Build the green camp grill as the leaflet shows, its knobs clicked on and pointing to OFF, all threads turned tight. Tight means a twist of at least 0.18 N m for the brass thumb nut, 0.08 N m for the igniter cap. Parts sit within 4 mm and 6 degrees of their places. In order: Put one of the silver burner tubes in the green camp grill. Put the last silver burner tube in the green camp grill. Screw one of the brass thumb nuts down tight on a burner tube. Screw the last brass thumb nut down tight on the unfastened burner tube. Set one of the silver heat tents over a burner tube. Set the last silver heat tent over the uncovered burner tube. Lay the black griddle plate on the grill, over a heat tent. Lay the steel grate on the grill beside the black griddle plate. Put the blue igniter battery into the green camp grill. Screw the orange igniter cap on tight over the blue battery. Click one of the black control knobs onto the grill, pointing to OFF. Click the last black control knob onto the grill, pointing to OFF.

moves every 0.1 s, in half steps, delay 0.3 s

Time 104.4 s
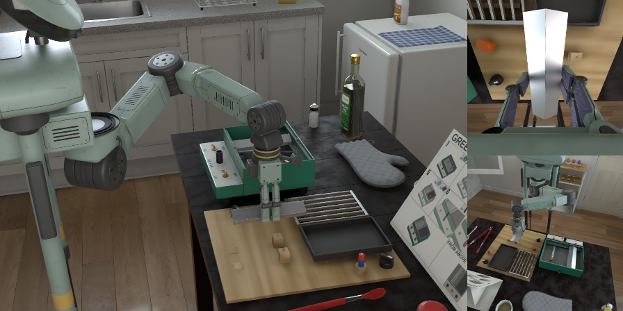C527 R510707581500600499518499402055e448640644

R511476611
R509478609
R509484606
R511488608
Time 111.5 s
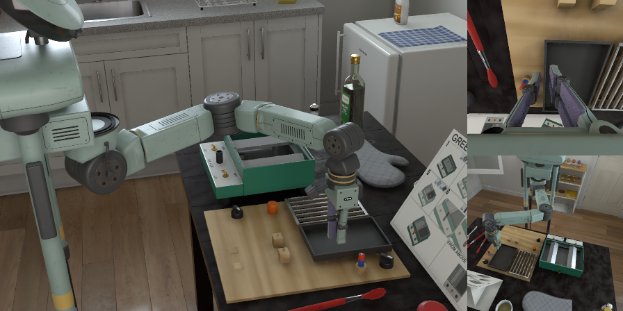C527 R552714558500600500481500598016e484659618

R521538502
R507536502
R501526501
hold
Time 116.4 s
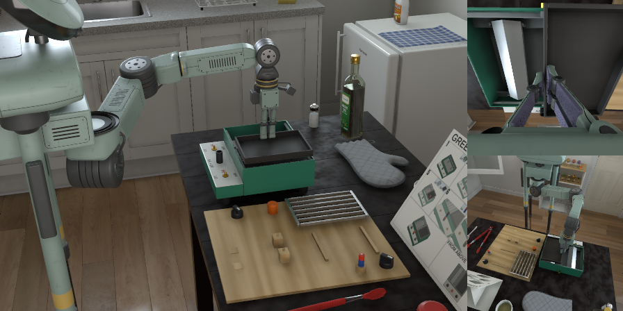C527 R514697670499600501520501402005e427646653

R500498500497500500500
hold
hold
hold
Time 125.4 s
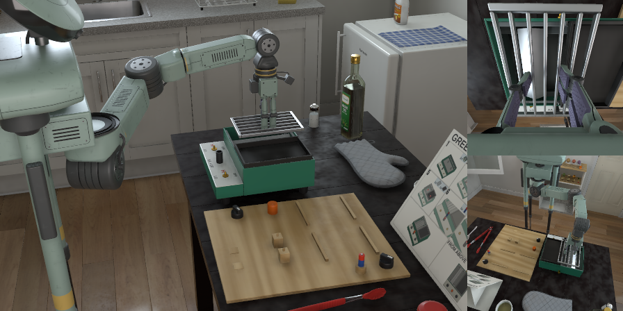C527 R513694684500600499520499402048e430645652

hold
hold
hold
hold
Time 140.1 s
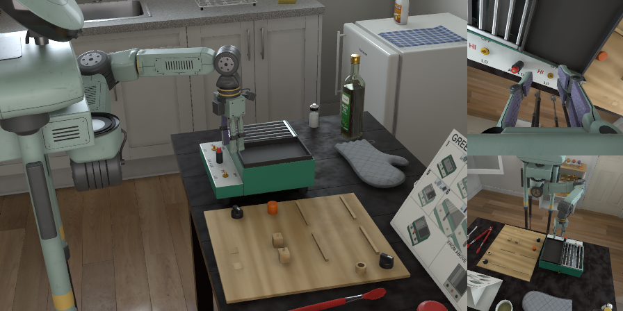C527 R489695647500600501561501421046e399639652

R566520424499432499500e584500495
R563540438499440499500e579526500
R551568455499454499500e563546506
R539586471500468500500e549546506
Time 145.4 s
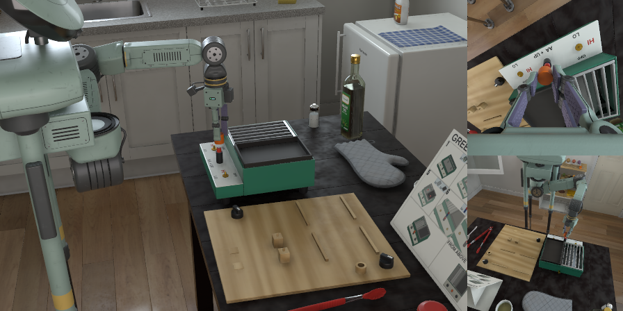C527 R478694663500600499523501597027e389635648

hold
R500500500
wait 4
R499512501500490500500
R500524503500482500500
R500526503500486500500
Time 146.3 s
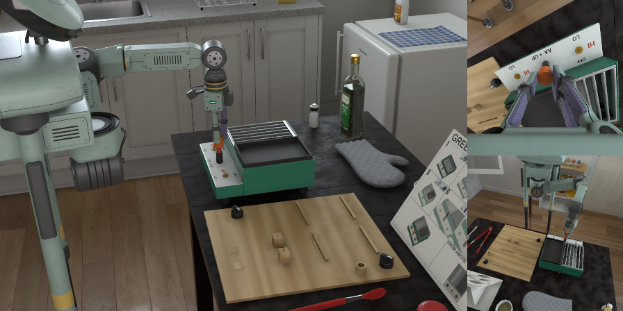C527 R478696664500600500522500598027e389637649

R500520500500492500500
R499518499
R500514500
R500514500
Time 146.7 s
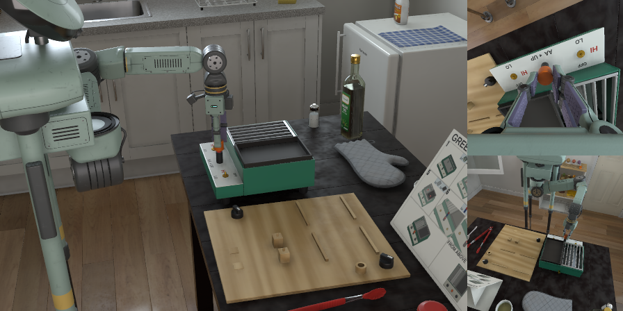C527 R478700664500600500513500599027e389637649

hold
hold
R500510500
R500506500501500501500
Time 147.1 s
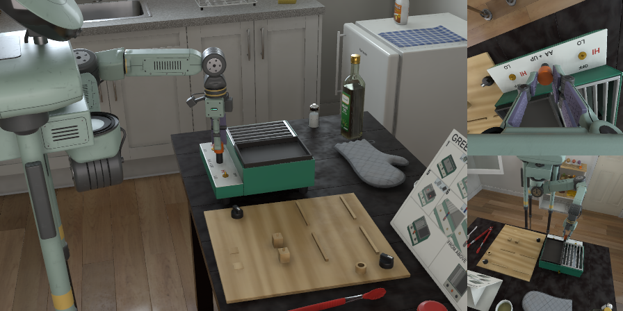C527 R478701664501600500512500599027e389638649

hold
hold
R501506499
hold
R503506500
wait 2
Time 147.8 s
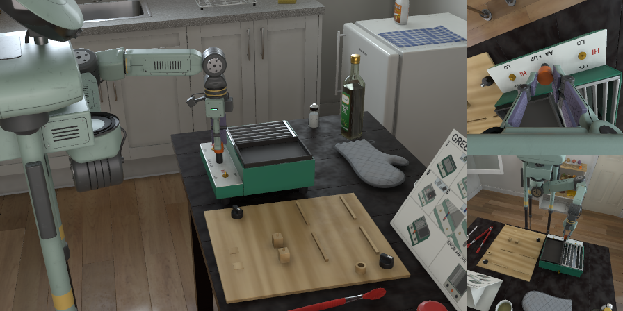C527 R478701664500600500511500599027e389638649

R501506501
hold
R499506501
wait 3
R497506500
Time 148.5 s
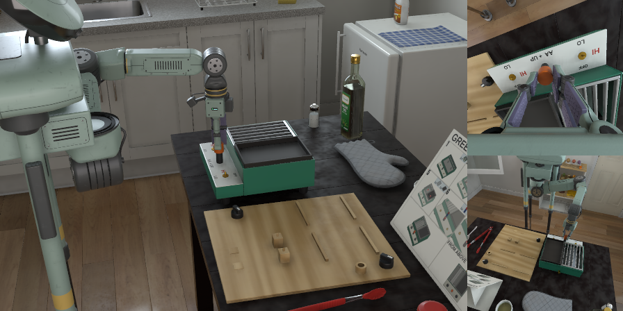C527 R478701664500600500512500599027e389638649

R499506499
hold
hold
R499506499
R500506497
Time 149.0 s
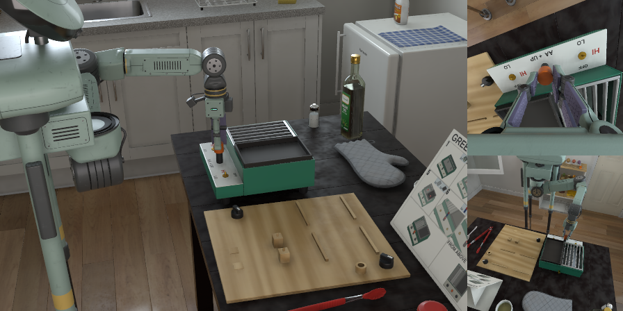C527 R478701664500600500511499599027e389638649

hold
hold
hold
R501506499
R504506499
R504506502
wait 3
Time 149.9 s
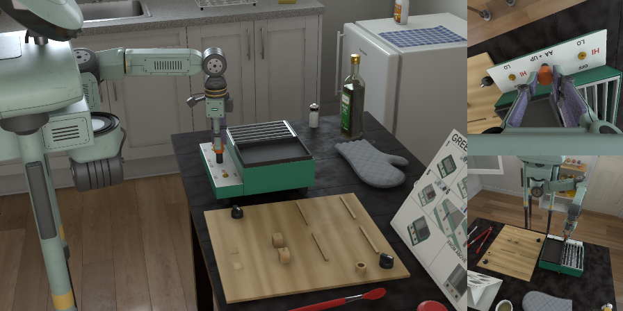C527 R478701664500600501511500599027e389638649

R501502501
R501506501
hold
hold
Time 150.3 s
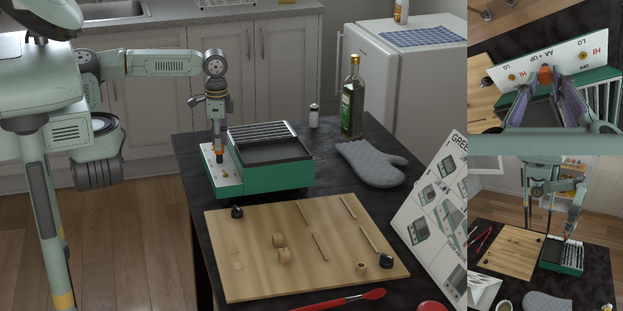C527 R479702664500600500512500599027e390638649

R503502503
hold
hold
R503502503500506500500
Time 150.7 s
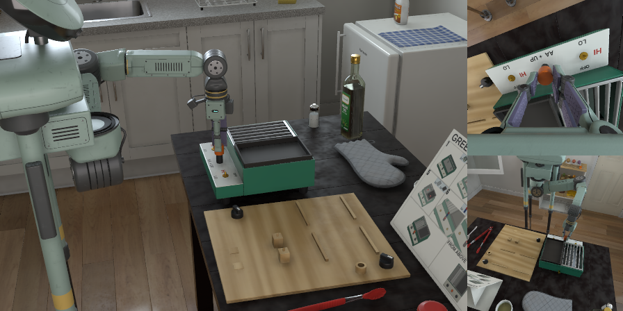C527 R478702664500600500512500599027e389638650

R503502503500518500500
R503502503500554500500
R504502502501592499500
R504502502500612497500
R504502502499612499500
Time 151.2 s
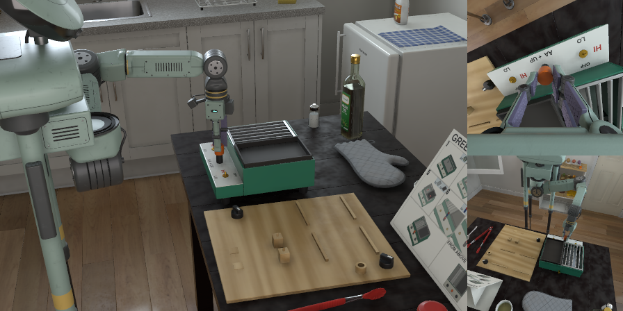C527 R478702664499600500521500598027e390638650

R504502502501614499500e500534508
R504502502500616497500
R504502502499614499500
R503502500500614497500
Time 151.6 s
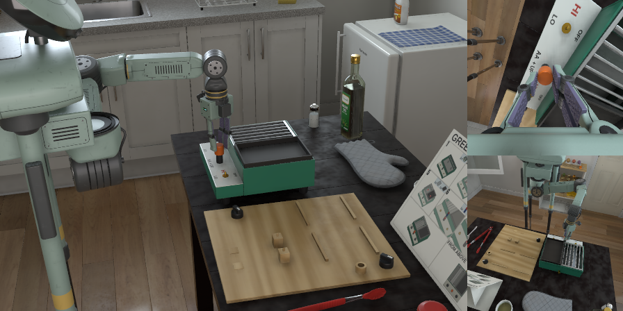C527 R478702664499600500585500553027e389643651

R503502500500614497500
R503502500500616497500
R503502500500616497500
R503502500500616497500
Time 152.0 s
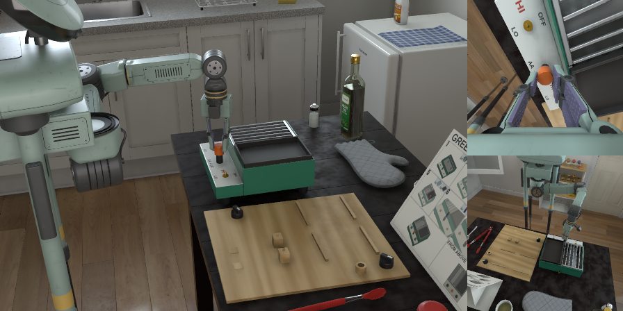C527 R478703664500600500596500473027e389649652

R503502500499616499500
R503502500499614499500
R501502501499616499500
R501502501499616499500e497504500
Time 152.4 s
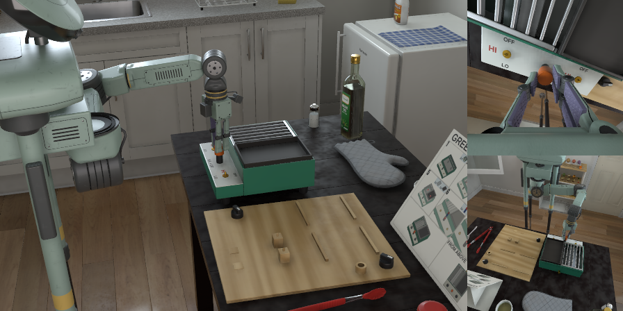C527 R478703664500600500544500410027e389653653

R501502501499616499500e499492499
R501502501499614499500
R501502501499614499500
R501502501500616500500
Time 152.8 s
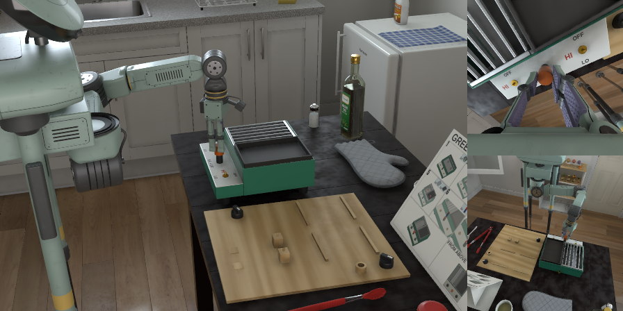C527 R478703664500600500463500407027e390655654

R501502501500616500500e501506501
R501502501500616500500e497482497
R501502501500614500500
R501502501500612500500
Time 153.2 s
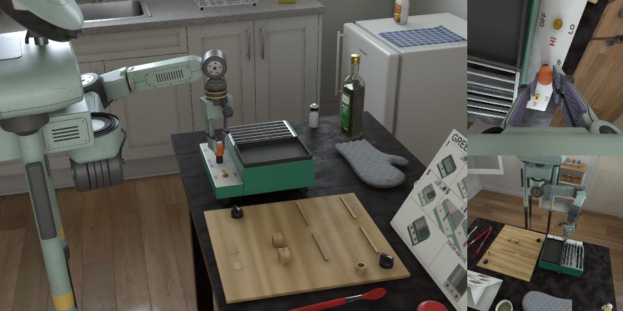C527 R478703664499600500406500466027e390656654

R503502503501616499500
R503502503501614499500
R503502503500616500500
R503502503501608499500
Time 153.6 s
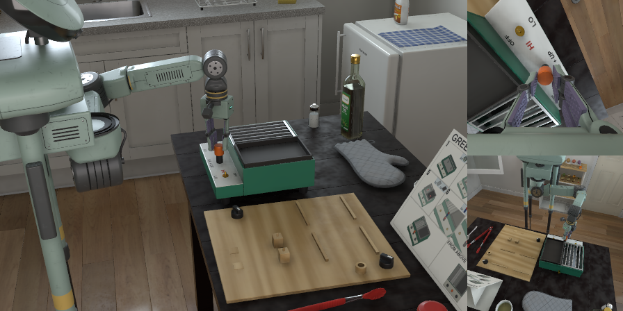C527 R478703664499600500411499546027e390656654

R503502503500568497500
hold
hold
hold
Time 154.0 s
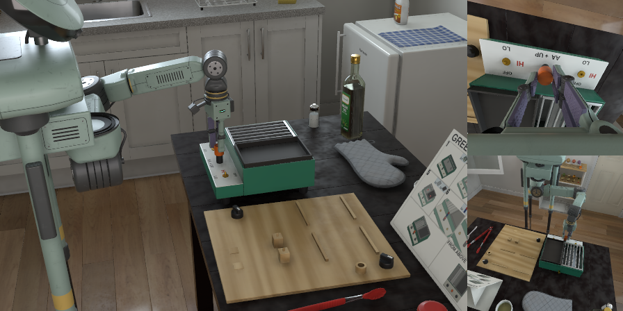C527 R478703664499600500469500595027e391659654

R503500503500494500510
R503500503500482500509
R501500501500446497500
R500500500500410497500
R499500499500390500500
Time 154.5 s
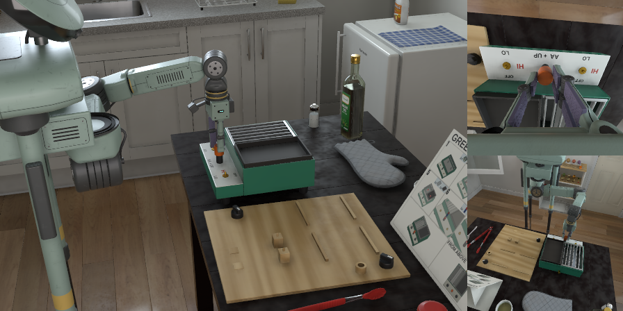C527 R479703664499600500473500596028e391659654

R500500500499390501500
R500500500499388501500
R500500500500386500500
R499500499500386500500
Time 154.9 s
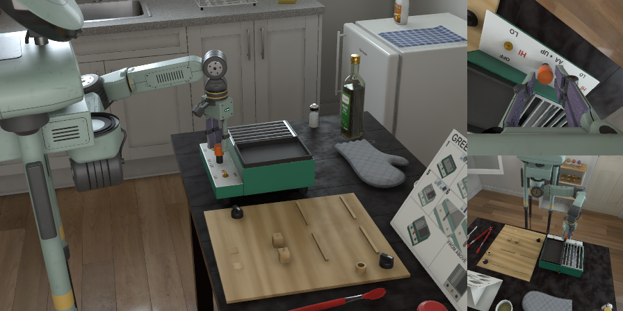C527 R479703664500600500425500567036e390657654

R499500499500386500500
R500498500500386500500
R500500500500388500500
R499500501500390500500
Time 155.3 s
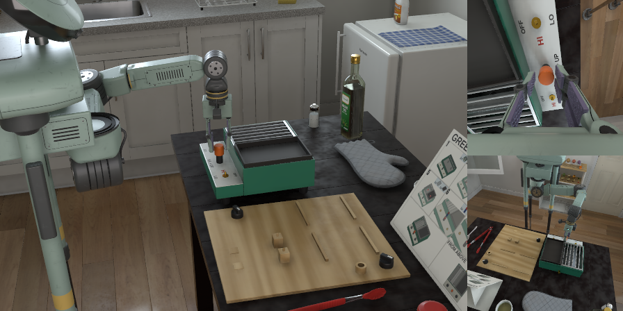C527 R479703664500600500400500490036e390653653

R500500500500388500500
R500500500500390500500
R500500500500386500500
R500500500500388500500
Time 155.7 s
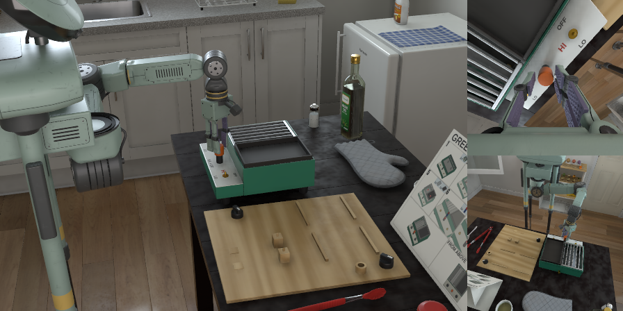C527 R479703664500600500441500419036e389648652

R500500500500388500500
R500500500499390499500
R500500500500388500500e499480493
R500500500500388500500
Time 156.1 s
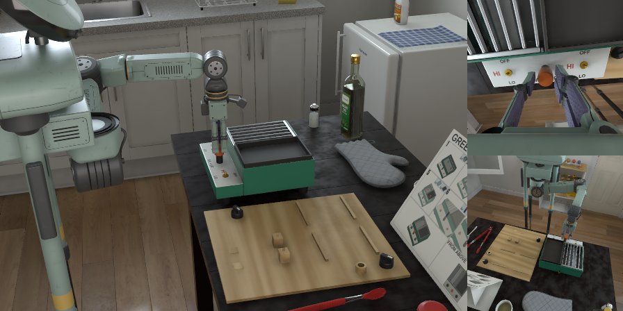C527 R479703664500600500519500402036e389643651

R501498499500388500500e500492497
R500498500500390500500e499502501
R500500500500390500500
R500500500499388501500e499504501
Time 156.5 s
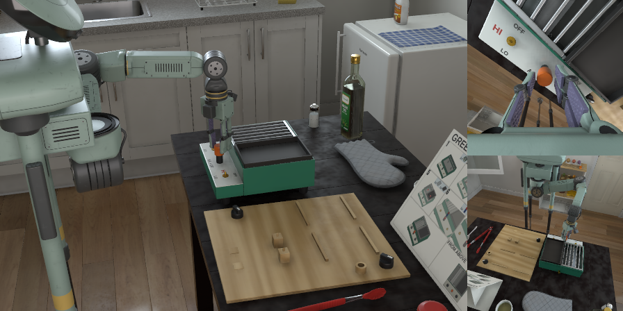C527 R479703664500600500585500448036e389638649

R500500500500388500500e500508503
R500502500500388500500
R500500500500386500500e500498500
R500500500500386500500e501504501
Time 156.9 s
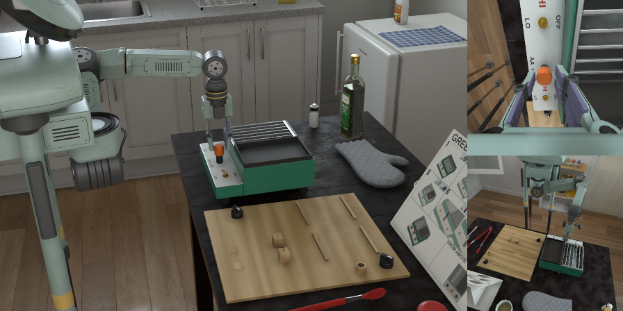C527 R479703664500600500596500527036e389638649

R500500500499396499464
R500500500500438500500
R500500500500492500500
R500500500500550500500
